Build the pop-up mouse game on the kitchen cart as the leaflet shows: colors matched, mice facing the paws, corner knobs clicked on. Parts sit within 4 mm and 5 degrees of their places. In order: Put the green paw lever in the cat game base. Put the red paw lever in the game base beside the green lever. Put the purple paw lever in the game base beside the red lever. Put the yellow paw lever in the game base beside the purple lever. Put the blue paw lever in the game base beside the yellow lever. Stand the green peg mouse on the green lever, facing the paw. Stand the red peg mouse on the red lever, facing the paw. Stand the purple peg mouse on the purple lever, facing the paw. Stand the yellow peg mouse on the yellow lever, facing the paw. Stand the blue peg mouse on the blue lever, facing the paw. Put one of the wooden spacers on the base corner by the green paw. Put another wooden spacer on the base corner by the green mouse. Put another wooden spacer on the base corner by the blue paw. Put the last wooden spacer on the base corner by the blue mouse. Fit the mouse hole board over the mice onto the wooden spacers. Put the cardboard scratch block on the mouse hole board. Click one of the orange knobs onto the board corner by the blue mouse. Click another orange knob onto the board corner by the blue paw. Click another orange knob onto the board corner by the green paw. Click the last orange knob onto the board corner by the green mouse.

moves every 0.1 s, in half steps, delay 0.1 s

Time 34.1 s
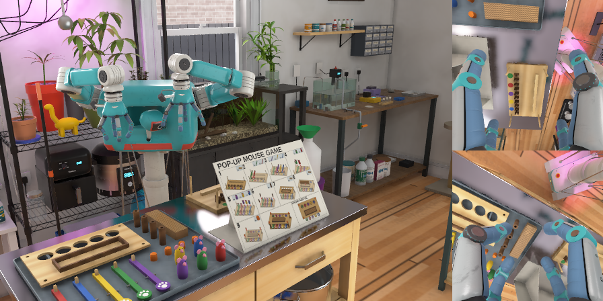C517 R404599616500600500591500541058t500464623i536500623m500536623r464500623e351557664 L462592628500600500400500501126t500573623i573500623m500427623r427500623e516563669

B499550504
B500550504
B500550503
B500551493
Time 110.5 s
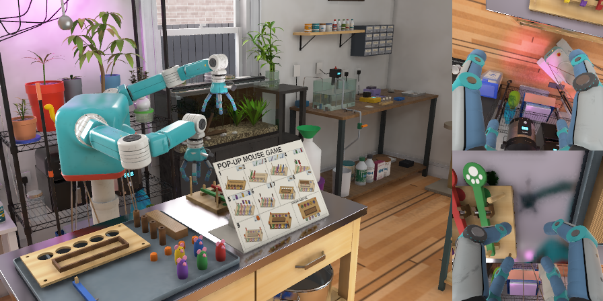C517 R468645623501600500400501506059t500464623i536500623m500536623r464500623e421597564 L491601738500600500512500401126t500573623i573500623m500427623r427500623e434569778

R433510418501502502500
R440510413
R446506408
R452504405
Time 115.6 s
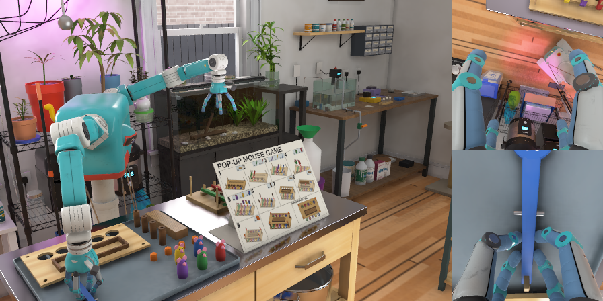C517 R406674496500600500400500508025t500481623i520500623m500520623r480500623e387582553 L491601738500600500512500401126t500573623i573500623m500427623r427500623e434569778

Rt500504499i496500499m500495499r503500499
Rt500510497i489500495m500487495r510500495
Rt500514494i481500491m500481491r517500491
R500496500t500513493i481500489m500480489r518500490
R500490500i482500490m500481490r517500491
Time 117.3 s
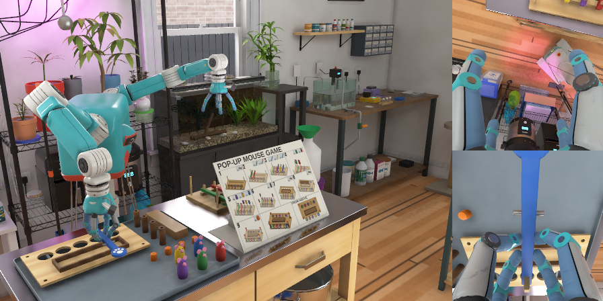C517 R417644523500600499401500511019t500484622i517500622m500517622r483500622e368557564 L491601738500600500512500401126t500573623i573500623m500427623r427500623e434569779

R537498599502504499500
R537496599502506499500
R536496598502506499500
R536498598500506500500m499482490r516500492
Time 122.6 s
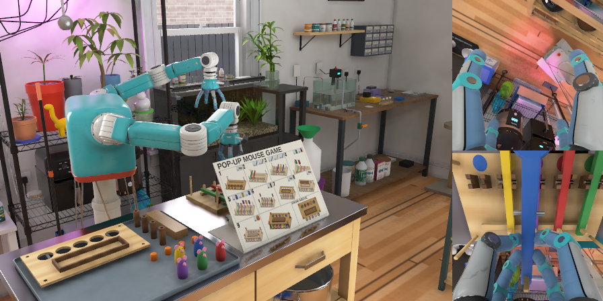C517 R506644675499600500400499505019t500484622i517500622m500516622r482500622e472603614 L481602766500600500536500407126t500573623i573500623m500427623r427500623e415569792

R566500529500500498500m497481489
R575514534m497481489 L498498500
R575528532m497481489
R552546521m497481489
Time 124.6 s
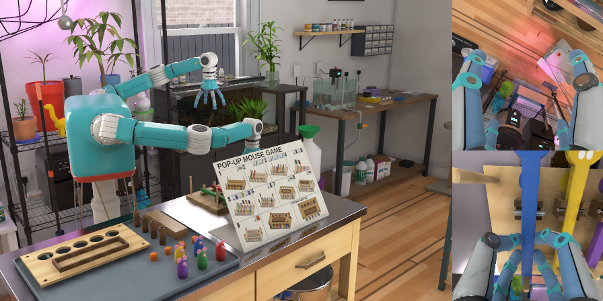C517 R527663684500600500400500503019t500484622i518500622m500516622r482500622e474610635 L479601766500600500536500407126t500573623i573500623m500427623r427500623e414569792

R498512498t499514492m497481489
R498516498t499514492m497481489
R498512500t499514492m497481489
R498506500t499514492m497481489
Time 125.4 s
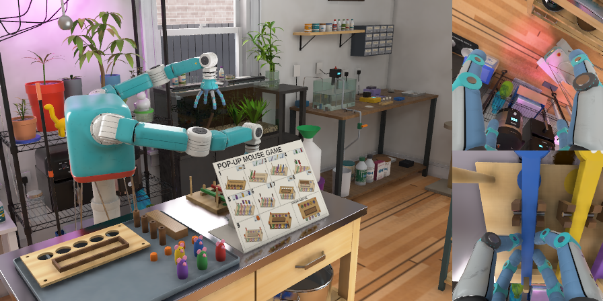C517 R527668684500600500400500503019t500484622i518500622m500516622r482500622e473612635 L479601766500600500536500407126t500573623i573500623m500427623r427500623e414569792

Rt499514492m497481489 E499499
Rt499514492m497481489 E484498
Rt499514492m497481489 E459495
Rt499514492m497481489 E435493
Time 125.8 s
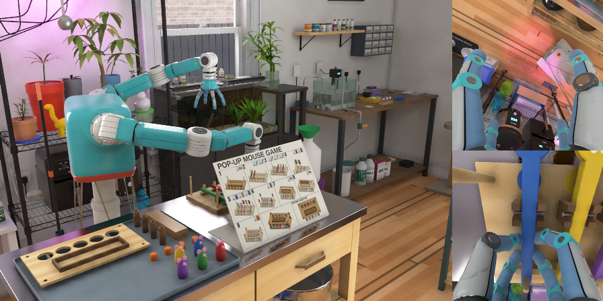C517 R527668684500600500400500503019t500484622i518500622m500516622r482500622e473612635 L479601766500600500536500407126t500573623i573500623m500427623r427500623e414569792

Rt499514492m497481489 E429493
Rt499514492m497481489 E445495
Rt499514492i485500493m497481489
Rt499514492m497481489
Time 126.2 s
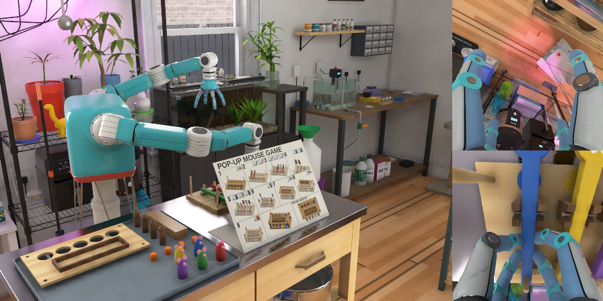C517 R527668684500600500400500503019t500484622i518500622m500516622r482500622e473612635 L479601766500600500536500407126t500573623i573500623m500427623r427500623e414569792

Rt499514492m496481489
Rt499514492m496481489
Rt499514492m496481489
Rt499514492m496481489
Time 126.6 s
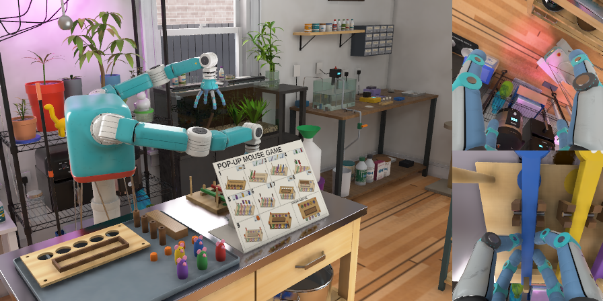C517 R527668684500600500400500503019t500484622i518500622m500516622r482500622e473612635 L479601766500600500536500407126t500573623i573500623m500427623r427500623e414569792

Rt499513493i486500493m498483490r513500494
Rt500506497i493500497m498492496r506500497
Rt500499500i501500500m500501500r499500500
Rt500498500i502500500m500501500r498500500
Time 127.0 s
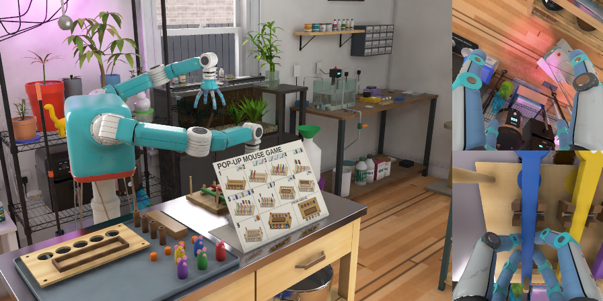C517 R527668684500600500400500503020t500483622i518500623m500517622r482500622e473611635 L479601766500600500536500407126t500573623i573500623m500427623r427500623e414569792

R497496499t500497500i503500500m500502500r497500500
R497476499t500497500i503500500m500503500r496500500
R499448498t500490500i510500500m500510500r490500500
R495422496t500481500i517500500m500521500r481500500
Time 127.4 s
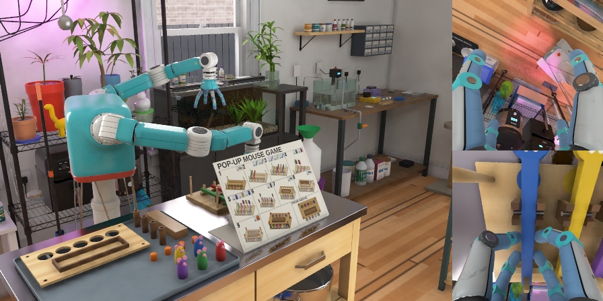C517 R527664684500600500400500503027t500479623i522500623m500520622r478500622e474609634 L479602766500600500536500407126t500573623i573500623m500427623r427500623e414569792

R489408488t500482500i517500500
R468418467t500489500m500513500r489500500
R447444445m500505500
R434470429i502500500
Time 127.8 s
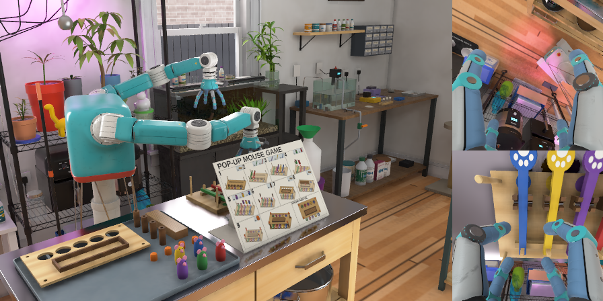C517 R524649681500600500400500503063t500461623i538500623m500538623r462500623e474603628 L479601766500600500536500407126t500573623i573500623m500427623r427500623e414569792

R428484423
R425494422501502502500
R426498424
R427498421
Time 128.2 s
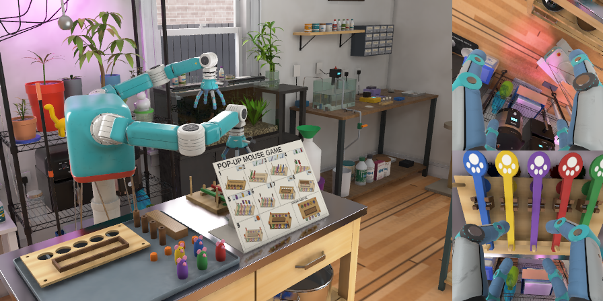C517 R507645663501600500400501503065t500461623i540500623m500539623r461500623e467601600 L479601766500600500536500407126t500573623i573500623m500427623r427500623e414569792

R428498423
R425498422
R426498424
R428498423
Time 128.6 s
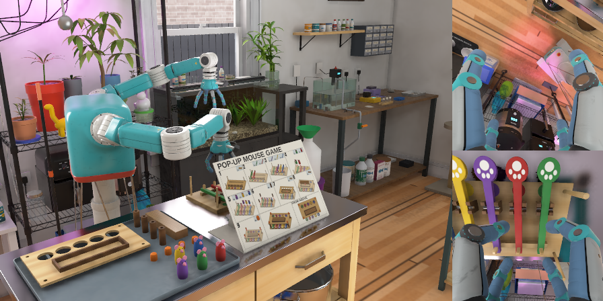C517 R491645646501600500400501503065t500461623i540500623m500539623r461500623e454596580 L479601766500600500536500407126t500573623i573500623m500427623r427500623e414569792

R428496423
R428496423501502502500
R428498423
R428500423
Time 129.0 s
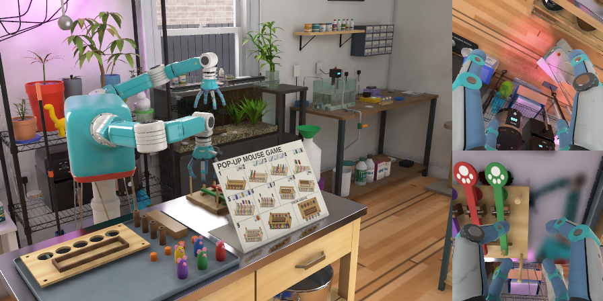C517 R475645629500600500400500504065t500461623i540500623m500539623r461500623e434581567 L479601766500600500536500407126t500573623i573500623m500427623r427500623e414569792

R428502423
R428506423
R428510423
R445512416498502501500
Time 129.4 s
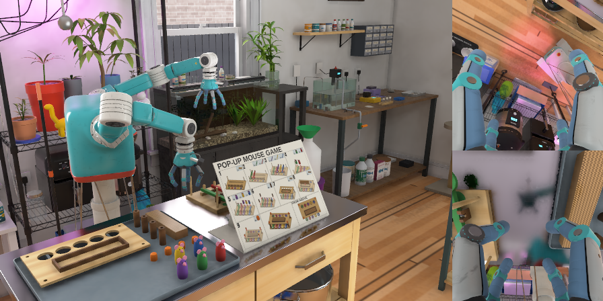C517 R460647612500600500400500504065t500461623i540500623m500539623r461500623e410558568 L479601766500600500536500407126t500573623i573500623m500427623r427500623e414569792

R467512406e439460518
R495510400
R518506399
R530504401
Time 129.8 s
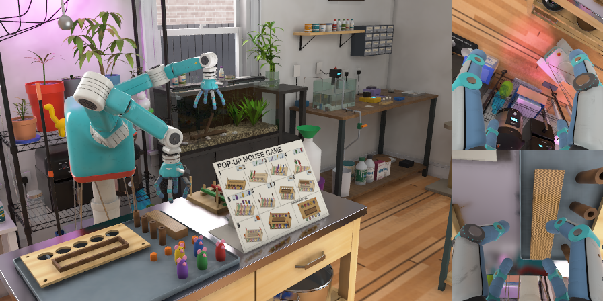C517 R455649592500600500400500505065t500461623i540500623m500539623r461500623e401553570 L479601766500600500536500407126t500573623i573500623m500427623r427500623e414569792

R538502404
R542502406
R544504405
R542504406
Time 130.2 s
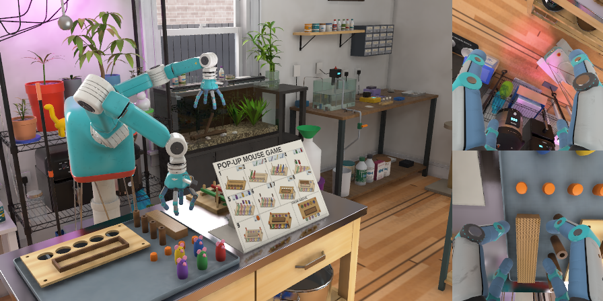C517 R463650570500600501400500505065t500461623i540500623m500539623r461500623e405557568 L479601766500600500536500407126t500573623i573500623m500427623r427500623e414569792

R542502406
R541502404497502499500
R541502404
R542504406
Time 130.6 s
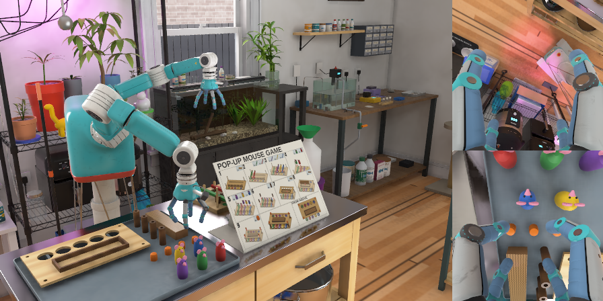C517 R473651550500600500400500506065t500461623i540500623m500539623r461500623e413565565 L479601766500600500536500407126t500573623i573500623m500427623r427500623e414569792

R542508406
R536516421
R526522440
R513516465
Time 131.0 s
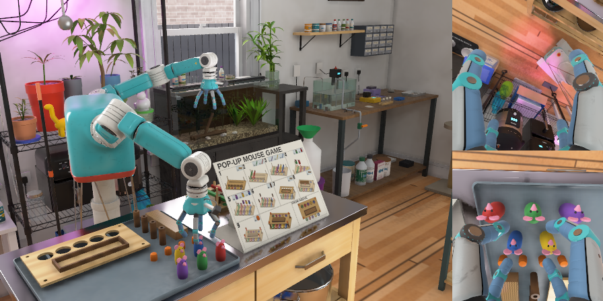C517 R482654531500600501400500506065t500461623i540500623m500539623r461500623e423577563 L479601766500600500536500407126t500573623i573500623m500427623r427500623e414569792

R504504486
hold
hold
R497506499t500501500i499500500m500499500r501500500
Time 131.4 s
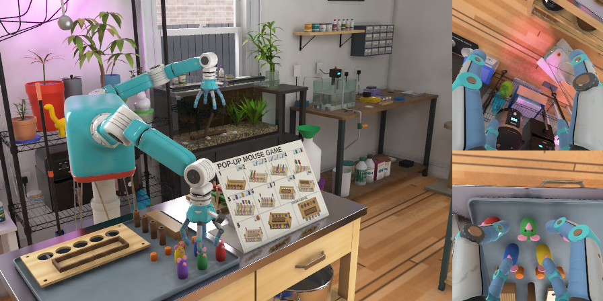C517 R483656528500600500400500506065t500461623i540500623m500539623r461500623e425578563 L479601766500600500536500407126t500573623i573500623m500427623r427500623e414569792

R497516499500502500500t500505500i495500500m500495500r504500500
R497520499
R497520499500502500500t500504500i495500500m500495500r504500500
R498520501500502500500t500504500i495500500m500495500r504500500
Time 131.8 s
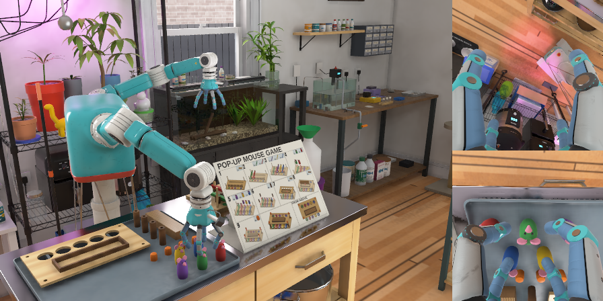C517 R483660528500600500400500507057t500465623i536500623m500536623r464500623e426580563 L479601766500600500536500407126t500573623i573500623m500427623r427500623e414569792

R498520501t500504500i495500500m500496500r504500500
R497518499t500504500i495500500m500496500r504500500
R497518499t500504500i495500500m500496500r504500500
R498518501t500504500i495500500m500496500r504500500
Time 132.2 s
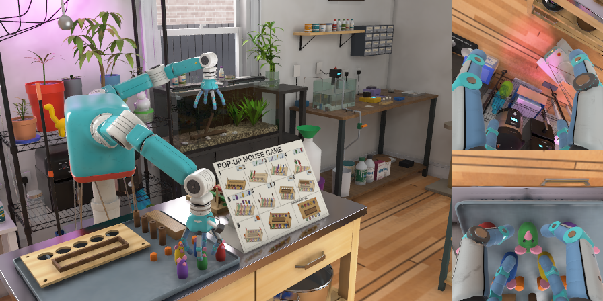C517 R483664528500600500400500508049t500469623i531500623m500532623r468500623e426581563 L479601766500600500536500407126t500573623i573500623m500427623r427500623e414569792

R498518501t500504500i495500500m500496500r504500500
R499510498t500504500i495500500m500496500r504500500
Rt500504500i495500500m500496500r504500500
Rt500504500i495500500m500496500r504500500
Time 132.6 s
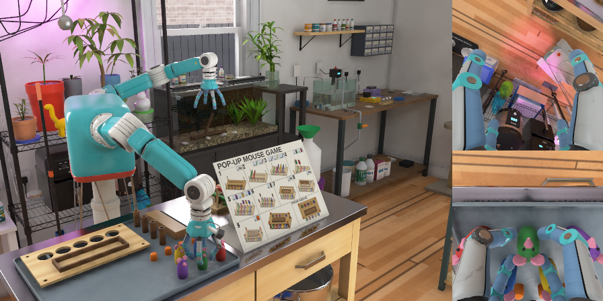C517 R483668528500600500400500508039t500474623i525500623m500527623r472500623e427583563 L479601766500600500536500407126t500573623i573500623m500427623r427500623e414569792

Rt500504500i495500500m500496500r504500500
Rt500504500i495500500m500496500r504500500
Rt500504500i495500500m500496500r504500500
Rt500504500i495500500m500496500r504500500
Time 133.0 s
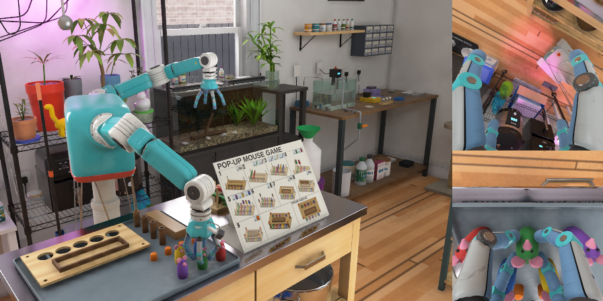C517 R483668528500600500400500508030t500479623i520500623m500522623r477500623e427583563 L479601766500600500536500407126t500573623i573500623m500427623r427500623e414569792

Rt500504500i497500500m500496500r504500500
Rt500502499i496500498m500497499r503500499
R498496501t500507496i488500494m500489495r510500495
R498492501t500512494i481500490m500482491r517500492
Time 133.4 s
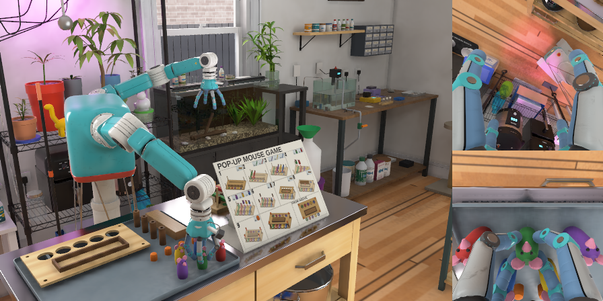C517 R483668528500600500400500508026t500481623i518500624m500521623r478500623e427583563 L479601766500600500536500407126t500573623i573500623m500427623r427500623e414569792

R500482500t500513493i480500489m500481490r519500490
R500460500t500508496i486500493m500488494r512500495
R498438501
R493420513
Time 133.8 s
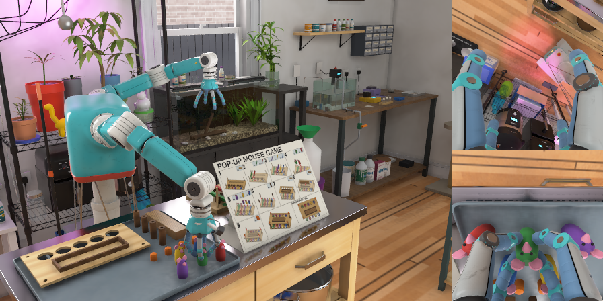C517 R483662528500600500400500508024t500482622i517500623m500519622r479500622e425579563 L479601766500600500536500407126t500573623i573500623m500427623r427500623e414569792

R488412527
R475428555
R464454579e440446503
R459474591
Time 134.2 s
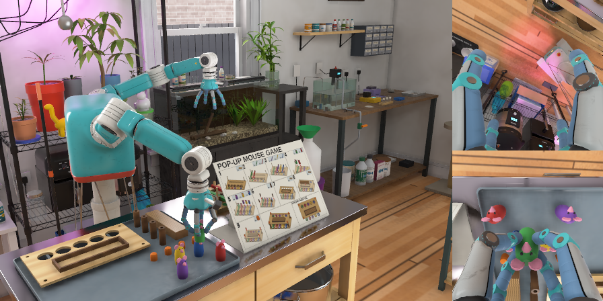C517 R479646537500600499400500508024t500482622i517500623m500520622r479500622e414567564 L479601766500600500536500407126t500573623i573500623m500427623r427500623e414569792

R458486594t500510496i485500493m500486494r514500494
R456492595t500511495i483500491m500484493r516500493
R457490597503498501500t500509496i485500493m500486494r514500494
R457490597i486500493m500487494r513500494
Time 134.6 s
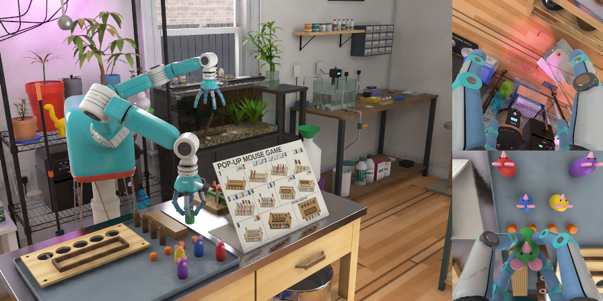C517 R470644558500600499400500508024t500482622i517500623m500519622r479500622e404558567 L479601766500600500536500407126t500573623i573500623m500427623r427500623e414569792

R457492597t500510495i484500492m500485493r515500493
R458492594t500508497i487500494m500488495r512500495
R459492596
R464492597502498499500t500509496i486500493m500487494r513500494e486490508
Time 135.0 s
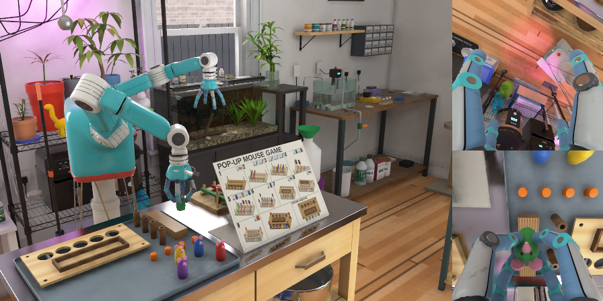C517 R461642579500600500400500507024t500482623i517500623m500519622r479500622e398552571 L479601766500600500536500407126t500573623i573500623m500427623r427500623e414569792

R472490598t500508496m500488495r512500495
R490488599
R508488603
R524486601
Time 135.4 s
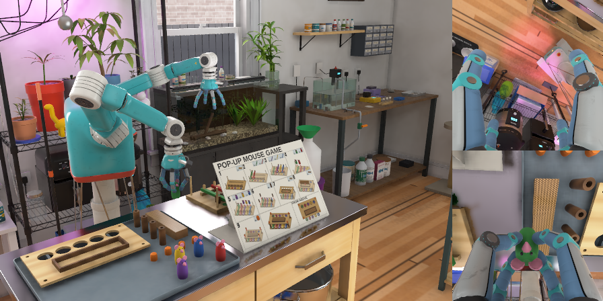C517 R456640601500600500400500506024t500482623i517500623m500520622r479500622e403554570 L479601766500600500536500407126t500573623i573500623m500427623r427500623e414569792

R532486596
R535490597
R535492597
R538494598e634640511
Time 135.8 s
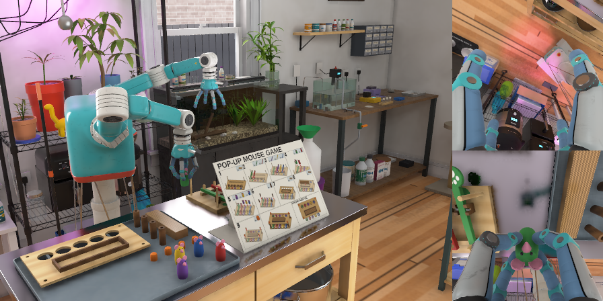C517 R463638623500600500400500506025t500482623i517500623m500520622r479500622e426573566 L479601766500600500536500407126t500573623i573500623m500427623r427500623e414569792

R539496600e632630541
R536500599500498500500e618598570
R532508596e601576579
R528526588
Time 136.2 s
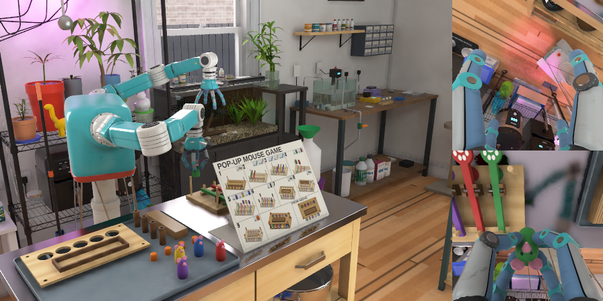C517 R472639645500600500400500505025t500482623i517500623m500520622r479500622e452597579 L479602766500600500536500407126t500573623i573500623m500427623r427500623e414569791

R523544572
R511552542t500509496m500487494r513500494
R504546516t500510495i484500492m500485493r515500493
R498526501t500509496i486500493m500487494r513500494
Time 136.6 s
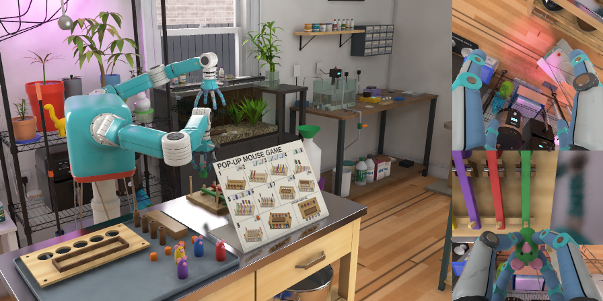C517 R477648658499600499400500505024t500482623i517500623m500520622r479500622e460606589 L479602766500600500536500407126t500573623i573500623m500427623r427500623e414569792

R497506499t500508496r512500495
hold
hold
R498500496503502501500
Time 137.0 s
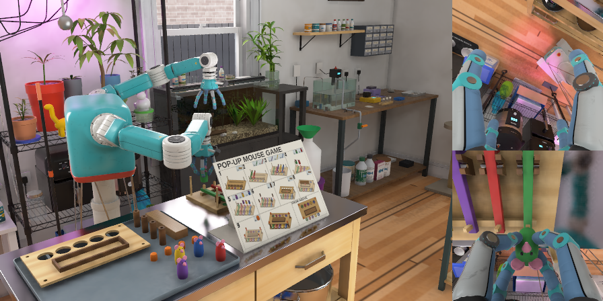C517 R477651658500600500400500505024t500482622i517500623m500520622r479500622e460607588 L479601766500600500536500407126t500573623i573500623m500427623r427500623e414569792

R497506495505504502500
R495512496
R497514499
R498512501
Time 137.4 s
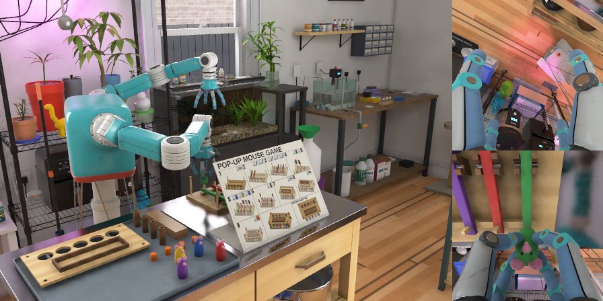C517 R477653657499600502400499507024t500482622i517500623m500520622r479500622e458608587 L479601766500600500536500407126t500573623i573500623m500427623r427500623e414569792

R500510500
R497510499
R497510499
R497510499
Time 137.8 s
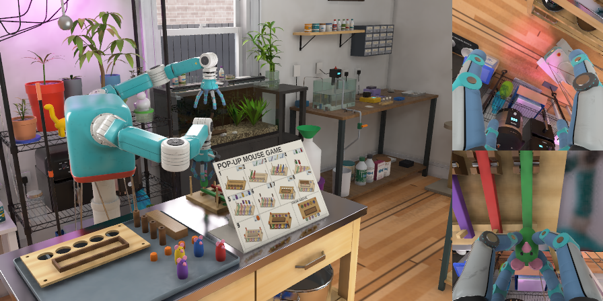C517 R477656657499600502400499507024t500482622i517500623m500520622r479500622e458609587 L479601766500600500536500407126t500573623i573500623m500427623r427500623e414569792

R499510498
R499508498
R497504499
hold
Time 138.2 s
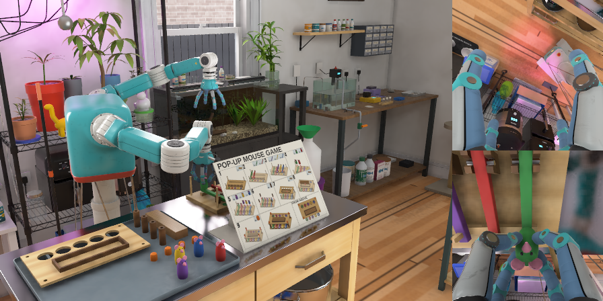C517 R477658657499600502400499507024t500482622i517500623m500520622r479500622e458610587 L479601766500600500536500407126t500573623i573500623m500427623r427500623e414569792

hold
hold
Rt500504498i493500497m500494497r506500497
Rt500501500i499500500m500499500r501500500
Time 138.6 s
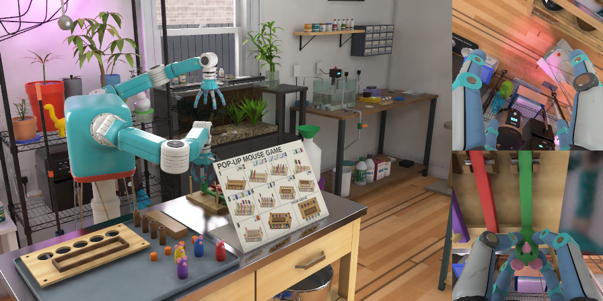C517 R477659657499600502400499507024t500482622i517500623m500520622r479500622e458610587 L479601766500600500536500407126t500573623i573500623m500427623r427500623e414569792

Rt500499500i501500500m500501500r499500500
R499492498t500497500i503500500m500503500r497500500
R497468495t500496500i504500500m500504500r496500500
R493442488t500492500i511500500m500508500r492500500
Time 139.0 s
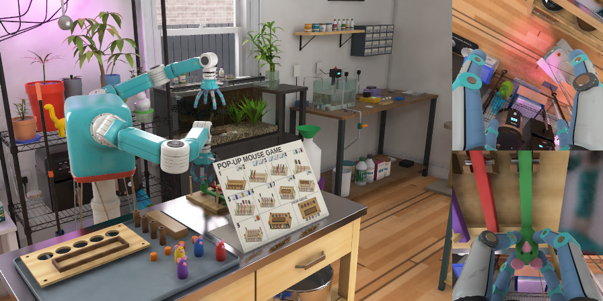C517 R477658657499600502400499507029t500479623i519500623m500522623r477500623e458609586 L479601766500600500536500407126t500573623i573500623m500427623r427500623e414569792

R482438460t500484500i518500499m500516500r484500500
R472448429t500484500i517500499m500515500
R465466407i512500500r490500500
R462484402500502500500
